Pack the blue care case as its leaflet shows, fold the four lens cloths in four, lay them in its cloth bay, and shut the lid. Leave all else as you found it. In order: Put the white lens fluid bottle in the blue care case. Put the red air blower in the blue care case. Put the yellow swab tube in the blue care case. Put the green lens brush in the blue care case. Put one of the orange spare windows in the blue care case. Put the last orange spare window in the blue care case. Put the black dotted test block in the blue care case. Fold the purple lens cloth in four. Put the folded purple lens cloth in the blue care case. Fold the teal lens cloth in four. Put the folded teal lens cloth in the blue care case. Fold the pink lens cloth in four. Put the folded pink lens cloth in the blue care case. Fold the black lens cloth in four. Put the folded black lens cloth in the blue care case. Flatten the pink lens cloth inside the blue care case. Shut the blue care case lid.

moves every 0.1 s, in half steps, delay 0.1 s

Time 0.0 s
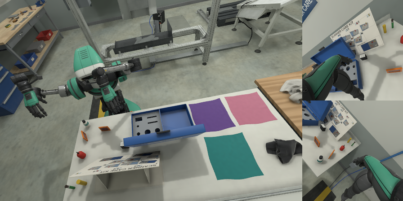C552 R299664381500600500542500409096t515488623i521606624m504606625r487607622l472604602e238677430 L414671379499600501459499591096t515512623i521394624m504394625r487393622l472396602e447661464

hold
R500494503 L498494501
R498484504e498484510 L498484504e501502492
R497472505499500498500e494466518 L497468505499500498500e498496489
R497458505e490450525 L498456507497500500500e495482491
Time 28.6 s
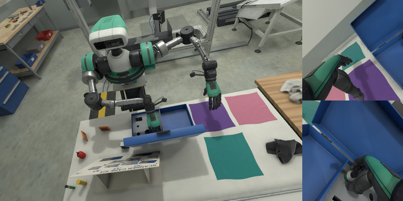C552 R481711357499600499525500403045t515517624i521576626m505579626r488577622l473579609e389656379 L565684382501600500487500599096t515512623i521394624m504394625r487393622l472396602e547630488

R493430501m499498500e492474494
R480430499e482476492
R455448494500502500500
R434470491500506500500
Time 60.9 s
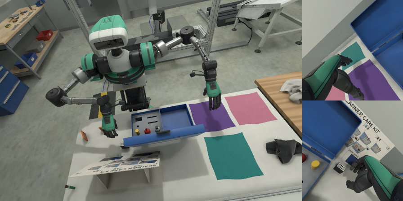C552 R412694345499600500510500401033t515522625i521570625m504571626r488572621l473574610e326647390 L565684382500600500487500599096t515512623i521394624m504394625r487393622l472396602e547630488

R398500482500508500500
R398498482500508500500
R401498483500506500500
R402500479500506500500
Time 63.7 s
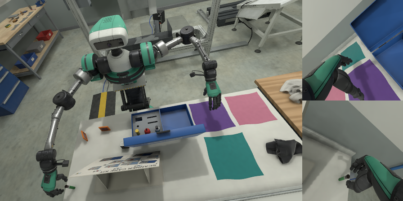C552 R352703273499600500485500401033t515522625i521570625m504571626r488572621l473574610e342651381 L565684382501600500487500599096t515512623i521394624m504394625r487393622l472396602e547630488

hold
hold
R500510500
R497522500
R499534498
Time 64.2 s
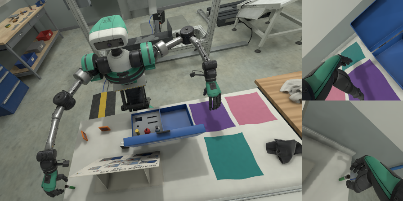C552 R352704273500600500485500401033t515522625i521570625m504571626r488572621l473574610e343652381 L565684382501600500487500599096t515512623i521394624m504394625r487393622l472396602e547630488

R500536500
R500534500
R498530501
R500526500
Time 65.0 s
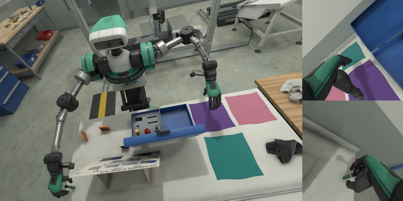C552 R352714273500600500485500401033t515522625i521570625m504571626r488572621l473574610e345656380 L565684382501600500487500599096t515512623i521394624m504394625r487393622l472396602e547630488

hold
Rt500506500i500495500m500494500r500495500l500497499
hold
Rt500506500i500495500m500494500r500495500l500496500
Rt500505500i500495500m500494500r500495500l500495500
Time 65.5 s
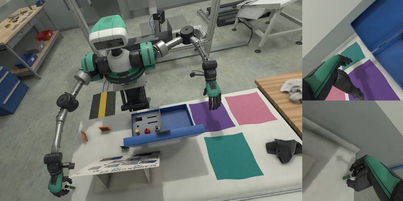C552 R352714273500600500485500401022t515528625i521566625m504565626r488567621l473570609e345656380 L565684382501600500487500599096t515512623i521394624m504394625r487393622l472396602e547630488

Rt500505500i500495500m500494500r500495500
Rt500504500i500495500m500494500r500495500l500495500
Rt500505500i500495500m500494500r500495500l500496500
Rt500505500i500495500m500494500r500495500l500496500
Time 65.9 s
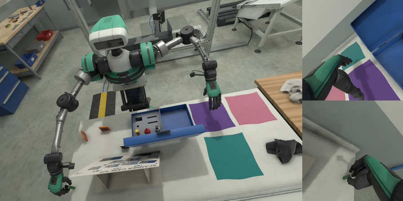C552 R352714273500600500485500401010t515533625i521559626m504557626r488560622l473564609e345656380 L565684382501600500487500599096t515512623i521394624m504394625r487393622l472396602e547630488

Rt500505500i500494500m500494500r500495500l500495500
Rt499500500i500494500m500499499r500495500
Rt500504498i499498499m500497498r500493500l500494500
Rt500510497i499498498m500497498r500493500l500491500
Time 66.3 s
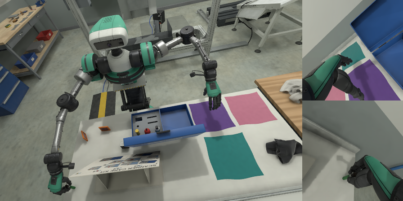C552 R352714273500600500485500401007t515533625i521555626m504555626r487554622l472558609e345656380 L565684382501600500487500599096t515512623i521394624m504394625r487393622l472396602e547630488

Rt501513496i499498498
Rt501511497i500496499m501496499
Rt500509497i500495498
Ri500494498m501495498
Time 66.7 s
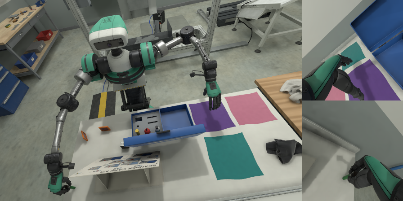C552 R352714273500600500485500401005t516536624i521557626m504556626r488549622l472551609e345656380 L565684382501600500487500599096t515512623i521394624m504394625r487393622l472396602e547630488

hold
hold
R500490500
R500476500
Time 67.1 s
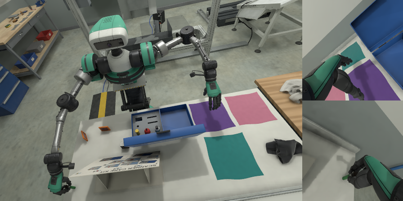C552 R352714273500600500485500401005t516536624i522556625m504555626r488549622l473551609e345656380 L565684382501600500487500599096t515512623i521394624m504394625r487393622l472396602e547630488

R500456500
R501444504
R502438517
R500442534
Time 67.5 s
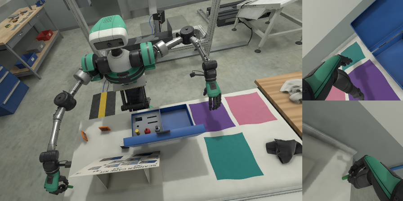C552 R352704274499600500485500401005t516536624i522556625m504555626r488549622l473551609e341651382 L565684382500600500487500599096t515512623i521394624m504394625r487393622l472396602e547630488

R501458560502498499500
R505472580502496499500t500510497i499494498
R506484593502494499500t500512497m500495498
R507486597502494499500i499493498
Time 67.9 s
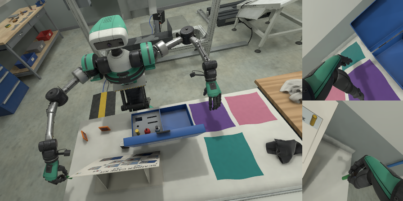C552 R353697288499600500487500401005t516536624i521556625m504555626r488549622l473551609e323649392 L565684382500600500487500599096t515512623i521394624m504394625r487393622l472396602e547630488

R507488597502494499500t500512496m500494497
R508486596
R511486593502496499500m501494497
R517488591502494499500
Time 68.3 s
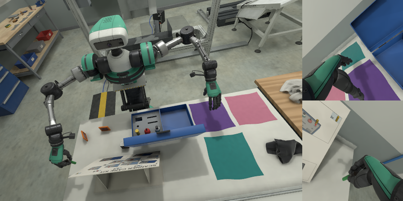C552 R354694308500600499490499401004t516537624i521556626m503555626r488549622l473551609e311648405 L565684382500600500487500599096t515512623i521394624m504394625r487393622l472396602e547630488

R523490585
R529490580503494500500
R536490575503494500500
R542490570502494499500
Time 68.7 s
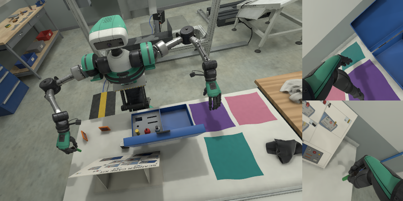C552 R360692325499600499494499400004t516536624i521556626m504555626r488549622l473551609e305647414 L565684382500600500487500599096t515512623i521394624m504394625r487393622l472396602e547630488

R549492563502496499500
R555494558502494499500
R564494553
R570494548503494500500
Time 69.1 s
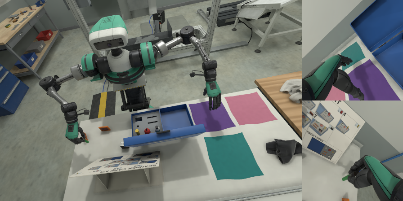C552 R371690337500600499497499400004t516536624i521556626m504555626r488549622l473551609e304647416 L565684382501600500487500599096t515512623i521394624m504394625r487393622l472396602e547630488

R576496543503494500500t499509498i500495498e518494466
R581498539502494499500t499510497i499494498
R588498535500496500500t499511496
R591498532500494500500
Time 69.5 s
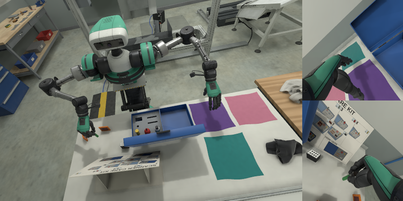C552 R387690346500600500501500400004t516536625i521556626m504555626r488549622l473551609e309646408 L565684382501600500487500599096t515512623i521394624m504394625r487393622l472396602e547630488

R593498531500494500500i500494497
R593498531500494500500
R594498530t499508498i500496498m500495498
R593500531502494499500
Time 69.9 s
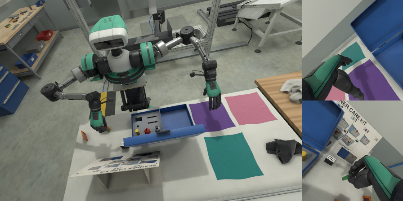C552 R406689352500600500504500400004t515536624i521555625m504555626r488549622l473551609e320647395 L565684382501600500487500599096t515512623i521394624m504394625r487393622l472396602e547630488

R593500531t499509498m501495498
R593498531500494500500t499508498
R593498531
R593498531499494498500
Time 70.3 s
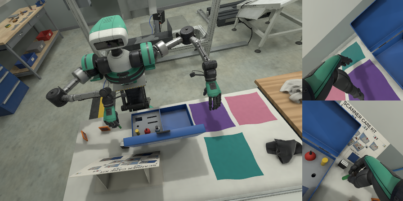C552 R424689359499600500508500400004t515536625i521555625m504555626r488549622l473551609e336647383 L565684382501600500487500599096t515512623i521394624m504394625r487393622l472396602e547630488

R591500532499494498500t500509497
R587500531500494500500
R572510525
R553522518500496500500
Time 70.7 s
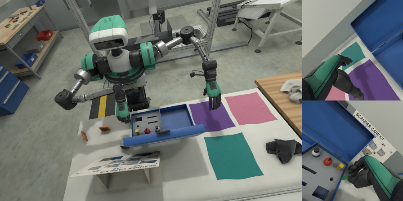C552 R442690365499600500512500401004t515536625i521555625m504555626r488549622l473551609e354647377 L565684382501600500487500599096t515512623i521394624m504394625r487393622l472396602e547630488

R530538511
R514544507
R504544502
R500538500
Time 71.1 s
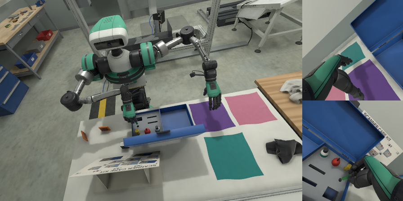C552 R446698367500600500513500401004t515536625i521555625m504555626r488549622l473551609e358650377 L565684382501600500487500599096t515512623i521394624m504394625r487393622l472396602e547630488

R500530500
R498520501
R499510498
hold
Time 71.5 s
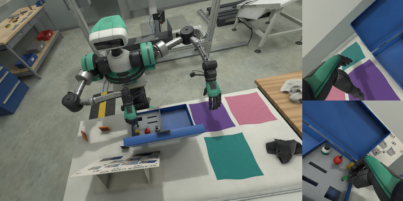C552 R446703367500600500513500401004t515536625i521555625m504555626r488549622l473551609e358652377 L565684382501600500487500599096t515512623i521394624m504394625r487393622l472396602e547630488

hold
hold
R500502506495500504500
R501504510490500506500
R501504507490500506500
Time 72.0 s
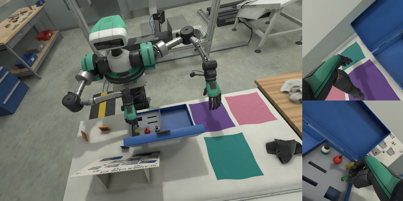C552 R446703367498600497513497401004t515536625i521555625m504555626r488549622l473551609e359652376 L565684382501600500487500599096t515512623i521394624m504394625r487393622l472396602e547630488

R501502502
R500504500
R498504501
R498504501
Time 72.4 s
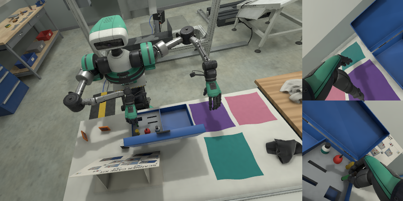C552 R446704367496600495513495401004t515536625i521555625m504555626r488549622l473551609e360652376 L565684382501600500487500599096t515512623i521394624m504394625r487393622l472396602e547630488

R500504500
R500508500t500508498i499497500m500494497
R500510500
R500510500
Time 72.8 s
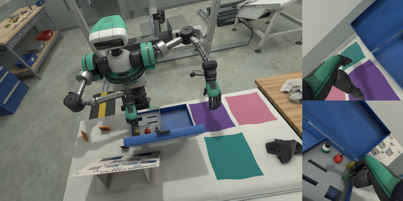C552 R446706367496600495513495401004t516536625i521556626m503555626r488549622l473551609e360653376 L565684382501600500487500599096t515512623i521394624m504394625r487393622l472396602e547630488

R500512500
R498516501
R498516501
R500516500
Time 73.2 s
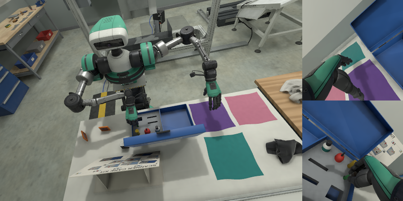C552 R446709367496600495513495401004t516536625i521556626m503555626r488549622l473551609e360654376 L565684382501600500487500599096t515512623i521394624m504394625r487393622l472396602e547630488

R500516500
R500516500
R500512500
R500508500
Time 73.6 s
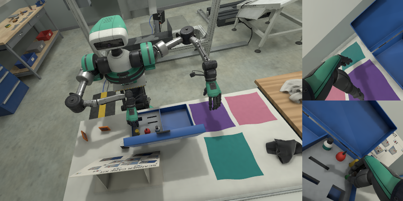C552 R446712367496600495513495401004t516536625i521556626m503555626r488549622l473551609e361655377 L565684382501600500487500599096t515512623i521394624m504394625r487393622l472396602e547630488

R498506501
hold
hold
R500500500
Rt499508497i500496498
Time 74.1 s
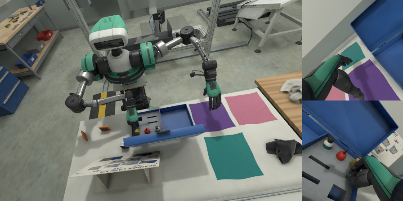C552 R446713367496600495513495401004t516536625i521556626m503555626r488549622l473551609e361656377 L565684382501600500487500599096t515512623i521394624m504394625r487393622l472396602e547630488

hold
hold
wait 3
Rt499504499i500498500m501497499
Rt500501500i500499500m500499500
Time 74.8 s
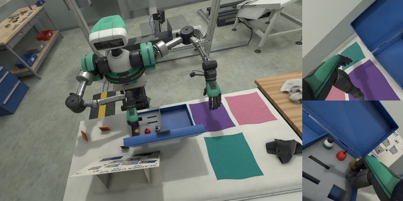C552 R446713367496600495513495401004t516536624i521555625m503555626r488549622l473551609e361656377 L565684382501600500487500599096t515512623i521394624m504394625r487393622l472396602e547630488

Rt500499500i500501500m500501500r500501500l500501500
Rt500499500i500502500m500502500r500502500l500502500
R500502500t500498500i500503500m500503500r500503500l500503500
Rt500497500i500503500m500503500r500504500l500504500
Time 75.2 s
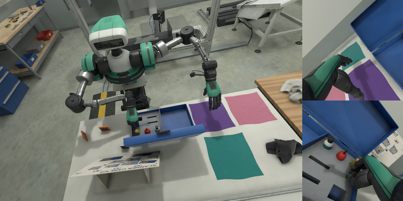C552 R446713367496600495513495401008t516534625i522557626m503557627r488550622l473552609e361656377 L565684382501600500487500599096t515512623i521394624m504394625r487393622l472396602e547630488

Rt500493500i500508500m500509500r500511500l500510500
Rt500495500m500508499r500515500l500509500
Rm501505499r500511500l499511500
Rl500507500
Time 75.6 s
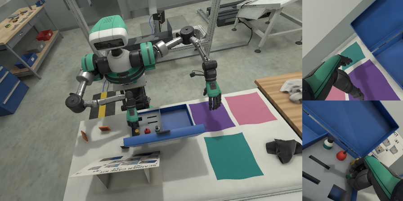C552 R446713367496600495513495401022t515528625i522564626m503565626r488563621l472562609e361656377 L565684382501600500487500599096t515512623i521394624m504394625r487393622l472396602e547630488

hold
Ri499500500
hold
hold
R498488501
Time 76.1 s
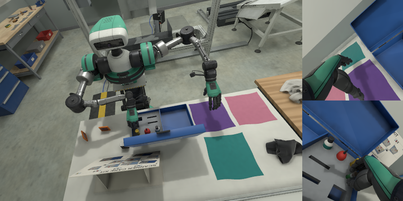C552 R446713367496600495513495401023t516528625i521565626m504566626r487566622l472568609e361656377 L565684382501600500487500599096t515512623i521394624m504394625r487393622l472396602e547630488

R498474501
R500456500
R499446498
R489440496503502500500
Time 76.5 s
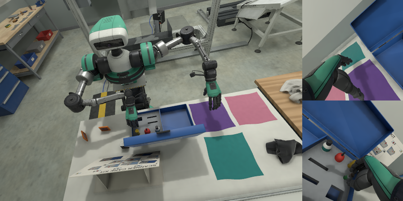C552 R446705367497600494513495401023t516528625i521565626m504566626r487566622l472568609e360652376 L565684382501600500487500599096t515512623i521394624m504394625r487393622l472396602e547630488

R475444492
R459458486503504497500
R447474482505504496500
R445486482505506496500
